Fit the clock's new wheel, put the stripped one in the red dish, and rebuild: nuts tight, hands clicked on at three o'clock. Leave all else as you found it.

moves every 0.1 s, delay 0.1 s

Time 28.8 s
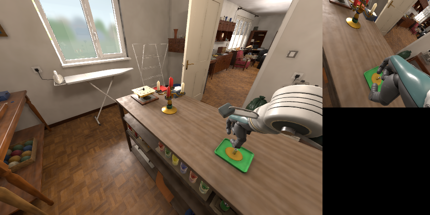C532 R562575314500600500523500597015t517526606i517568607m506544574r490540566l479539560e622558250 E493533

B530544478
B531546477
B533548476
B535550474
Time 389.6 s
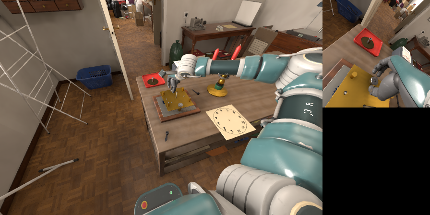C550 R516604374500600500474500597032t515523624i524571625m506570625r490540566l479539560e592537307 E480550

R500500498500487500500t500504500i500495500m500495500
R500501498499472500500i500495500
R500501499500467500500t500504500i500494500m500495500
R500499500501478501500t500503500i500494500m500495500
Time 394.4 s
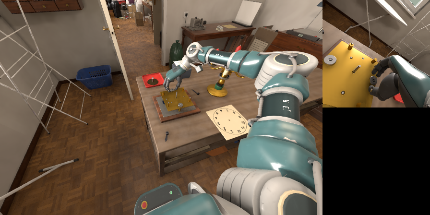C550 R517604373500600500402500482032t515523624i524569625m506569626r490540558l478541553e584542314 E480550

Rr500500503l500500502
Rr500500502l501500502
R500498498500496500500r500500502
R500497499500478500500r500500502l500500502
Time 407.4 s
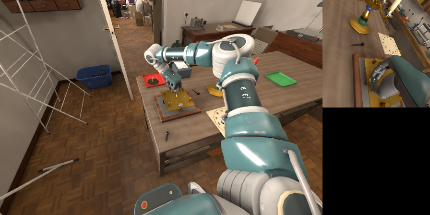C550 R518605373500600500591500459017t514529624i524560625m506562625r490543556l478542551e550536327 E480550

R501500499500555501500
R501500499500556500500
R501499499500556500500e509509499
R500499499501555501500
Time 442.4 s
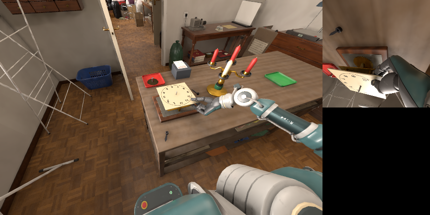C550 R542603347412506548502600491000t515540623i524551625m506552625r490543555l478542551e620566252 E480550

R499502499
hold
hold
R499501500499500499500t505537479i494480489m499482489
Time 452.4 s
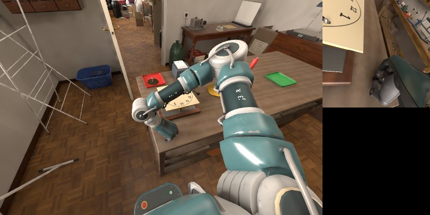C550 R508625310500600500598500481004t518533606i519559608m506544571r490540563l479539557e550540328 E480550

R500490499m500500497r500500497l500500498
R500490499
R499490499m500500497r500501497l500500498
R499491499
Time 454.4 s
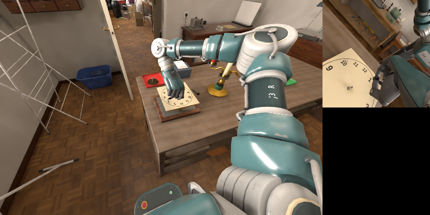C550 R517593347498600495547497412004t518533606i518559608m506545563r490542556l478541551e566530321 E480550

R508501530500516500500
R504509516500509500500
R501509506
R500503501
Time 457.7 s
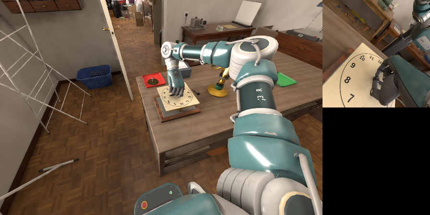C550 R521602358497600497529498404004t517533606i518559608m506545563r490542556l478541551e563537324 E480550

hold
R500502499t502512493i503486491m500500501r500500501l500500501
R500503499t503522487i505478484m500499502
Rt504528480i507473477m500500501
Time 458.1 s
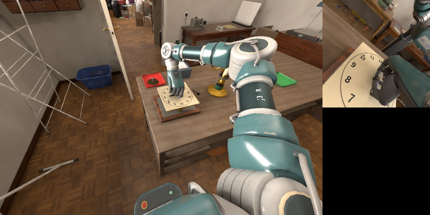C550 R521603358497600497529498404004t518533606i519558608m506545564r490542557l478541552e563537324 E480550

Rm500500499r500501500
Rt504529480i507472477l500500499
Rr499501499
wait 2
R500502498500501500500
R500501498500503500500
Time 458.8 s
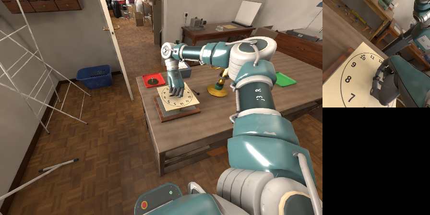C550 R521603358497600497529498404003t518534607i518559608m506545563r489543556l478541551e563537324 E480550

hold
R500502498
R500503498
R500505498
R500507498
R500509498
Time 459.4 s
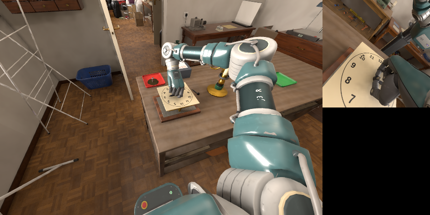C550 R521603358496600497527498404003t517534607i518559608m506545563r489543556l478541551e564537324 E480550

R500510498
R500512498
R501513498
R501514498
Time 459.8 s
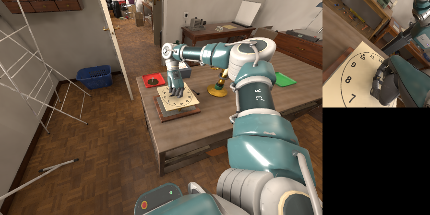C550 R521603359496600497527498404003t517534606i518560608m506545563r489543556l478541551e563538324 E480550

R501516498i507471479l501501500
R501517497
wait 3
R501513497t504524485i506473484r500500499
R501509497t503520489i505476488m500501499
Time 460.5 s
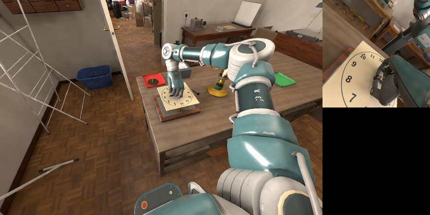C550 R521604359496600497527498404003t517534605i518561606m506545563r489543556l478542551e563538325 E480550

R501506497t502516492i504480491
R501503497t502513494i503483493
R501501497t502512494i503485493
R501499498t502511495i503486494
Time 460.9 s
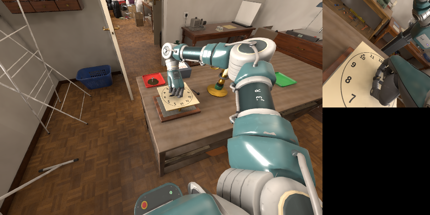C550 R521603358496600497527498404004t517533606i518559608m506546562r490543556l478542551e563538324 E480550

R501498498t501511495i502488494
R501497498t501510495
R501495498
R499494498i502489494m500499500e497497501
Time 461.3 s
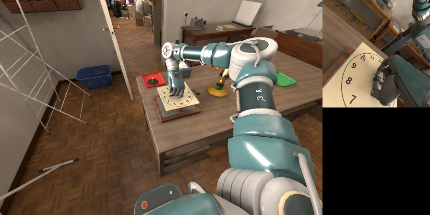C550 R521603358497600497527498404004t516533607i518558609m506546562r490543556l478542551e564537323 E480550

Ri502490494e498497500
hold
hold
Rt503509495
hold
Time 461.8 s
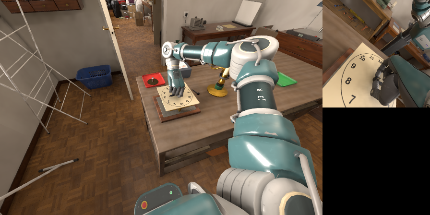C550 R521602358497600497527498404004t517533607i518558609m506545562r490543556l478542551e564536323 E480550

Rt502510494
R499497498
R499498498
R499499498t502507496i502493495
Rt501503499i501497499
Rt500499500i500501500
Rt500499500i499502500
Rt500498500i499502500
Rt500498500i500503500
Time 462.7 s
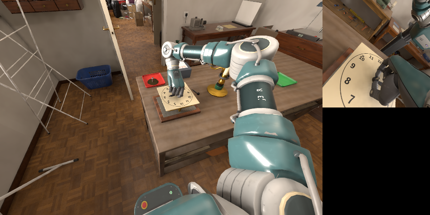C550 R521602358496600497527498404007t517531608i518560609m506545562r490543556l478542551e564536323 E480550

Rt499494500i499507499m500499502r500499501l500499501
Rt499492500i499508499m500499506r500499502
Rt500496499i499506499m500499509r500498506l501498505
Rt501500499i500502499m500499507r500499504l501499503
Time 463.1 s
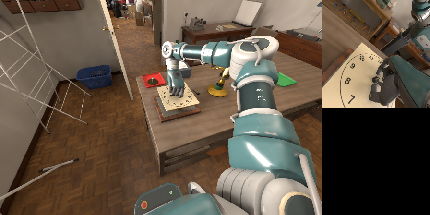C550 R521602358496600497527498404017t517523607i517568608m506543568r490542558l478541553e564536324 E480550

Rm500500505r501498504l501499506
Rm500500503r501498504
Rl500499504
Rr500500502
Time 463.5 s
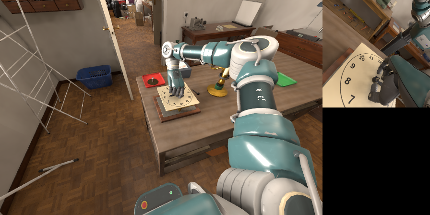C550 R521602358496600497527498404016t517525607i517568608m506543573r491539563l479540558e564536324 E480550

Rm500500501r499501501
R500498499500499500500r499501501
R502488500500496500500r500501501
R504478503500492500500
R509482506501483500500r500500501
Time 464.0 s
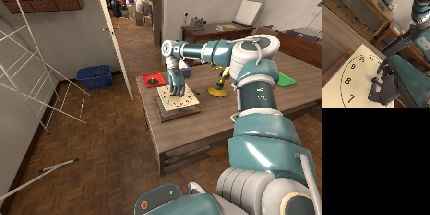C550 R522599358496600496531498405015t518525607i517568608m506543574r490540565l478539559e563536323 E480550

R513492509501474499500
R515499511501469499500e493494501
R515500512501469499500e496492499
R515500511501469499500e501494498
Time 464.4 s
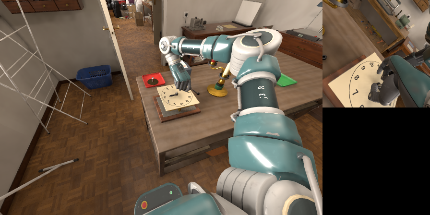C550 R529596364498600497568499426015t518525607i517568608m506543574r490540566l478539559e562531323 E480550

R516500511501469499500e505495497
R516500512501469499500
R516500512502469500500
R515500511502468500500
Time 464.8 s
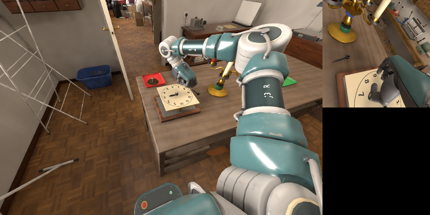C550 R535596368501600497591498459015t518525607i517568608m506543574r490540566l478539559e564530322 E480550

R516500511501468500500
R516500511501469500500
R516500511501469500500
R515501511501469501500
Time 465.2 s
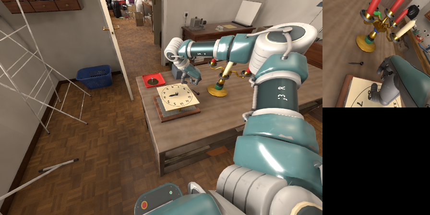C550 R542596374501600499600499504015t518525607i517568608m506543574r490540566l478539559e572528318 E480550

R516503511501470501500
R520511511501477500500
R524520512501485500500e524525491
R527531511501492500500e520530494
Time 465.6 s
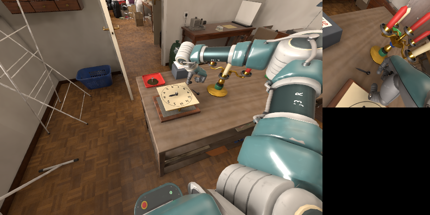C550 R551601380500600500590500543015t518525607i517568608m506543574r490540566l478539559e585533312 E480550

R529538507
R523534502
R516525498
R508513497e505512498
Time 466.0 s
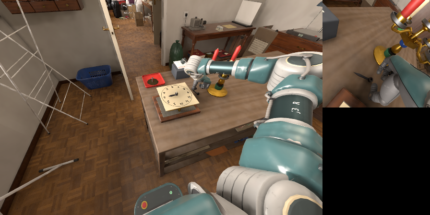C550 R561616382500600500589500545015t518525607i517568608m506543574r490540566l478539559e590541309 E480550

R502504498e502506499
Re500501500
hold
hold
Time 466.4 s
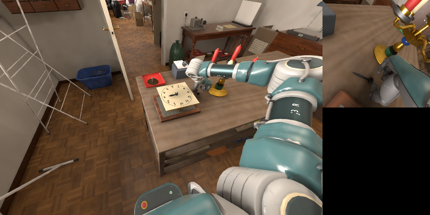C550 R562617382500600501589499545015t518525607i517568608m506543574r490540566l478539559e591542309 E480550

R502506500500494500500
R504513501499488500500
R503517501499491500500
R501516500
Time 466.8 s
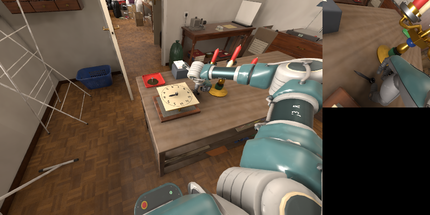C550 R563621383500600500584500554015t518525607i517568608m506543574r490540566l478539559e592544308 E480550

R499512499
R499509498
R500507498
R500506499
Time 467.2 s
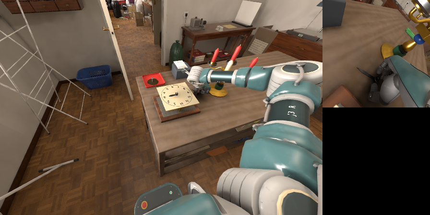C550 R563626383500600500584500555015t518525607i517568608m506543574r490540566l478539559e592545309 E480550

hold
Rt500501500
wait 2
R500501499
R500500499i500501501
R500498499i500501502
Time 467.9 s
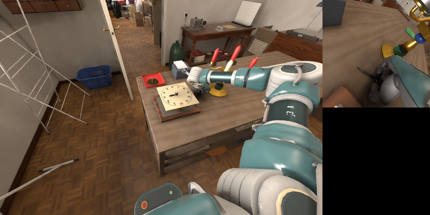C550 R563626383500600500584500554015t517526606i517568607m506543574r490540566l478539559e591546310 E480550

R500497498t500503500i500498501
Rt500505500i500496501
Ri500495500
Ri501495500
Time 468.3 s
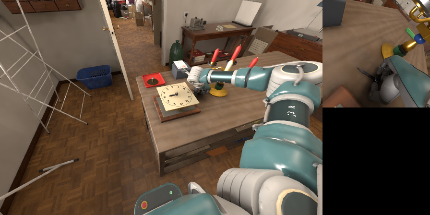C550 R563626383500600500584500554011t517528606i517566608m506543574r490540566l478539559e592546309 E480550

Rt500502500i501494500
Ri501494500
R499499499t500502500i500494500
Rt500500499i500499498
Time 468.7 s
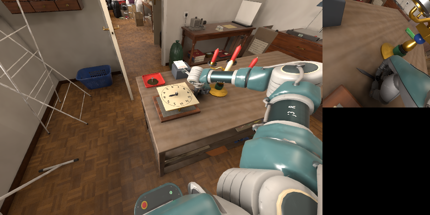C550 R563626383500600500584500554005t517531607i518560609m506543574r490540566l478539559e592546309 E480550

Rt501503498i501497497m500500498r500500498l501500498
Rt501505497i501495496m500500497r500500497
Ri501495498m500500497r500500497l501501497
Rt500505498i501493498m500500497r500500497
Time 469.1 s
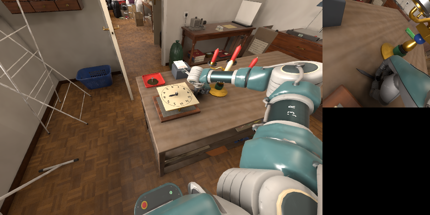C550 R563626383500600500584500554004t518532606i518559608m506543572r490540564l479539558e592546309 E480550

R499498499i501493497m500500497r500500497l501500498
R499495499m500500497r500500497l500500498
R500491499m500500497r500500497l500500498
R500489498
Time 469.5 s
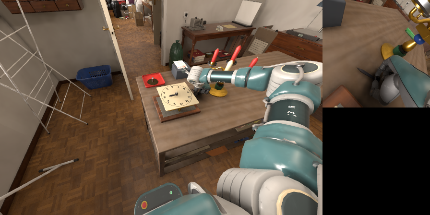C550 R563625383500600500584500554003t518533606i518559608m506543568r490540560l479540555e592545309 E480550

R499489498m500500497r500501497l500501498
R499490499
R499490499
R500493499m500501498r500501499l500501498
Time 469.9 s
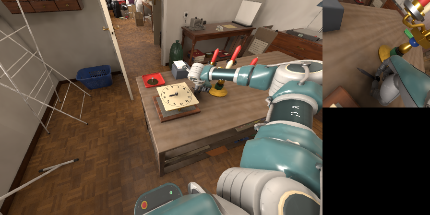C550 R563620383500600500584500554003t518533606i518559608m506543565r490541558l478541553e593544308 E480550

hold
hold
Rm500501499r499501499
R498497499
R490484499
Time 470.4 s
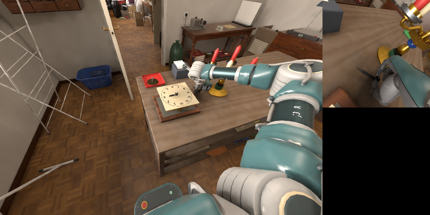C550 R563619383500600500584500554004t518533606i518559608m506544563r490542557l478542551e593544308 E480550

R481469499
R475459496
R471457492
R472462488500504500500e488483506
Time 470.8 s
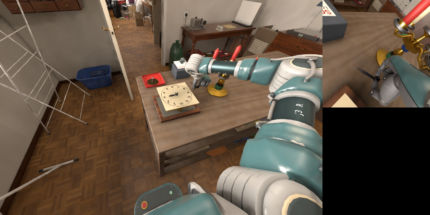C550 R557609382500600500584500554004t518533606i518559608m506545563r490542556l478542551e591541309 E480550

R474471487500509500500
R481482489500519500500
R488491492499527500500
R492497494499531499500
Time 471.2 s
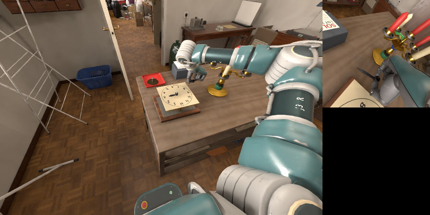C550 R546596378500600500593500537004t518533606i518559608m506545563r490542556l478542551e582534314 E480550

R492497494499532499500
R491497492499531499500e474495513
R491497492499531500500e475492510
R492497492500532500500e476492509
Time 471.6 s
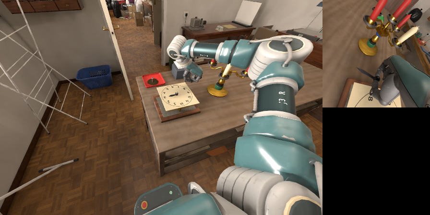C550 R543595376501600499600499497004t518533606i518559608m506545563r490542556l478542551e574534318 E480550

R492498493500532500500e478495508
R491498493499531500500e480500508
R491498492499531500500e482501507
R492498492499531500500e484498505
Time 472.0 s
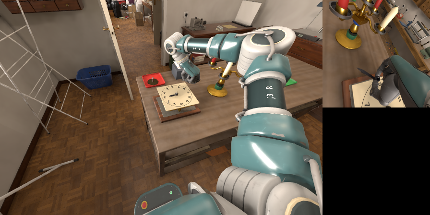C550 R540594373500600498588499453004t518533606i518559608m506545563r490542556l478542551e565531322 E480550

R492497492500531500500e486496504
R491497492500532500500e489498503
R491498492499532500500e494503502
R492498492499531500500
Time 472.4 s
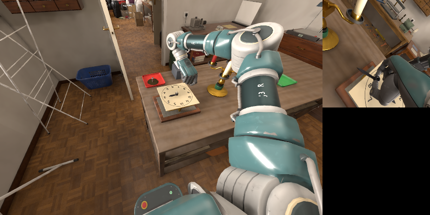C550 R536593370499600498557499418004t518533606i518559608m506545563r490542556l478542551e560529323 E480550

R492498492499531501500
R492498492500532501500
R491498492500532500500
R491498491500531500500
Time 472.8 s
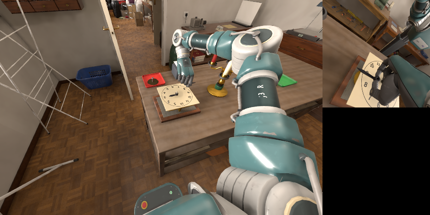C550 R533593368497600498515498401004t518533606i518559608m506545563r490542556l478542551e563531323 E480550

R491497492500531501500
R492497492500532501500e521498491
R492497491500532501500e523498490
R491498491500531501500e528506488
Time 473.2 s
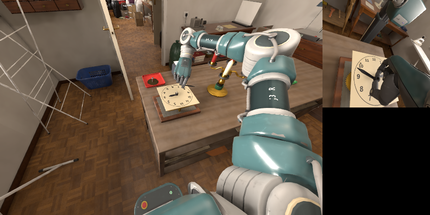C550 R529592365496600499463498407004t518533606i518559608m506545563r490542556l478542551e573531318 E480550

R491498492500531501500e529508486
R492498492500532501500e530508484
R491497491500532500500
R491497491500532500500
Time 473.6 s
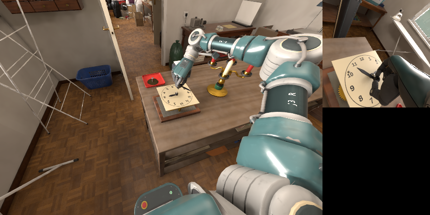C550 R525592362495600501426497433004t518533606i518559608m506545563r490542556l478542551e586533311 E480550

R491499492500530501500
R493504494500524501500e521512485
R495508495501517501500
R497507497500509500500
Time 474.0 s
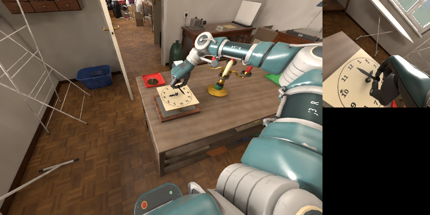C550 R522592360496600503407497464004t518533606i518559608m506545563r490542556l478542551e593535306 E480550

R499502498500503500500
hold
hold
R499502498
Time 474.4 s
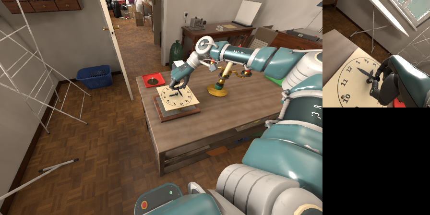C550 R521594359496600503404497472004t518533606i518559608m506545563r490542556l478542551e595536304 E480550

R499504497
R499506497t499505498i502492496r500501500
R499505497501500500500
R499503498
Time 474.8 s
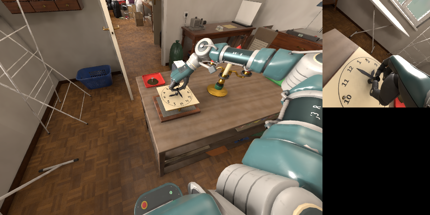C550 R521596359496600503404497472004t517533606i519559608m506545563r490543556l478542551e595537304 E480550

hold
R500501499
R499503499
R499503499
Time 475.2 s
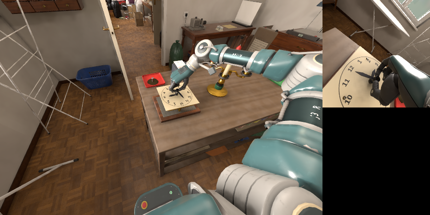C550 R521597359496600504404497472004t516533607i519559608m506545563r490543556l478542551e595537304 E480550

R499503498
R500503498
R500503498
hold
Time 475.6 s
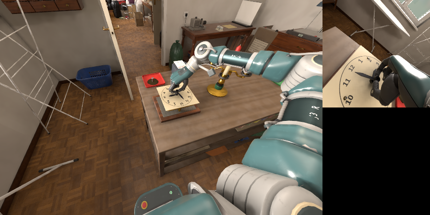C550 R521598359496600504404497472004t516533606i519559608m506545563r490543556l478542551e595538304 E480550

hold
hold
R500502499
R499503500
hold
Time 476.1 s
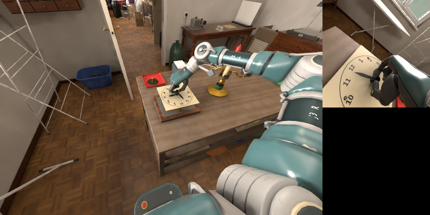C550 R521599359496600504404497472004t516533606i519559608m506545563r490543556l478542551e595538304 E480550

Rt502505497i500493496
R500500499
hold
Rt500504498i501494497
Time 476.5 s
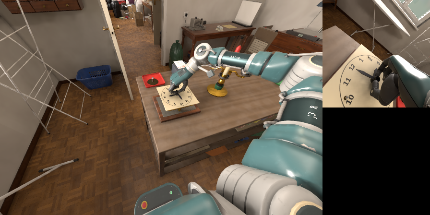C550 R521600359496600504404497472004t517533606i518559608m506545563r490543556l478542551e595538305 E480550

hold
R499500499t501510495i503488493m500500502r500500501l501500501
R499501499t502518489i504481487m500499502
R499502499t503524484i505476481m500500501
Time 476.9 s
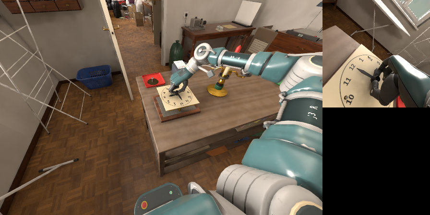C550 R521600359496600504404497472004t517533606i520559608m506545564r490543557l478542551e595538305 E480550

Rt505525483i504475480m500500499r500500499
Rt506527481i506473478
Ri506473478l500500499
hold
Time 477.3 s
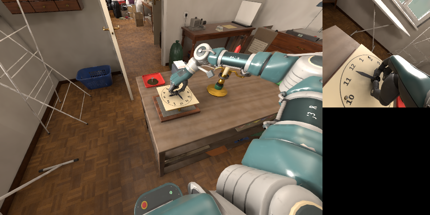C550 R521600359495600504404497472003t516534606i518559608m506545563r490543557l479542552e595539305 E480550

hold
R500501499500504500500
R500501499500509500500
R500501499500511500500
